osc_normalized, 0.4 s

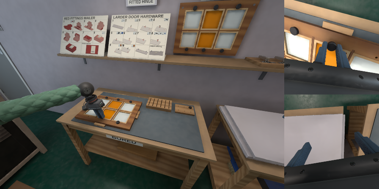R 485 -559 286, 0 0 -100, 0 100 0, 110. L 641 340 58, -5 -26 -97, 16 95 -26, 23. Base. Head 6 32. Camera 146 9 565, 84 9 -53, 10 -99 0

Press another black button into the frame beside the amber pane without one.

[0.000, -0.001, 0.000, 0.000, 0.000, 0.000, -1.00, -0.002, 0.005, -0.007, 0.000, 0.000, 0.000, 1.00, 0.000, 0.000, 0.000, 0.000, 0.000]
